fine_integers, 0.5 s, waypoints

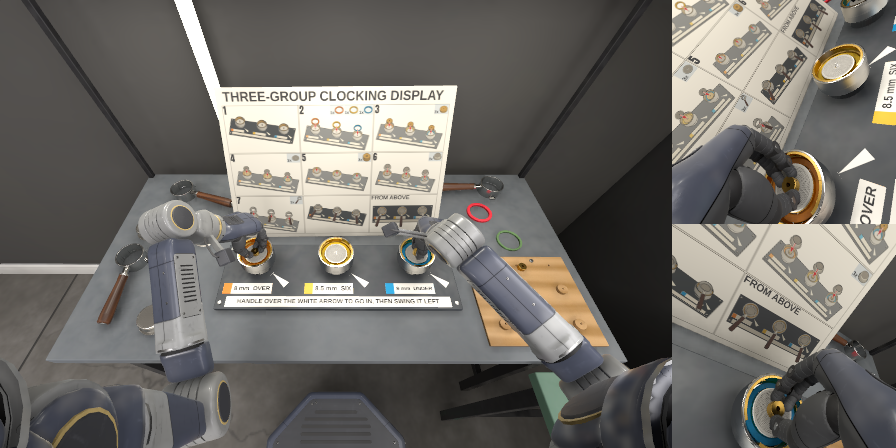R 472 -202 66, -1 0 -100, 97 -22 -2, 10, tips 13 33 124, 24 59 126, 5 57 124, -10 41 57, -21 41 52. L 472 200 65, -1 0 -100, -76 65 1, 10, tips 16 -33 124, 24 -59 125, 5 -57 125, -10 -41 57, -22 -41 52. Base. Head 0 53. Camera 106 -1 658, 60 0 -80, 0 -100 0
47179,-20247,6588,-24477,-19510,156,999,1317,3263,12386,2430,5859,12550,549,5665,12420,-989,4107,5695,-2135,4091,5180,47228,19952,6518,13125,-28489,-107,973,1574,-3329,12423,2376,-5858,12529,504,-5744,12533,-996,-4113,5728,-2154,-4115,5185,0,0,0,2,9252

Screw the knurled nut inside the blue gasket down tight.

47286,-20077,6707,-30580,-6868,93,0,1873,4942,11878,2194,4828,12179,550,5142,12165,-1028,4238,5618,-2114,4134,5139,47295,20078,6540,886,-31334,-20,0,1528,-4891,11904,2256,-4895,12258,565,-4951,12163,-1054,-4159,5686,-2119,-4111,5175,-2,9,6,0,9252
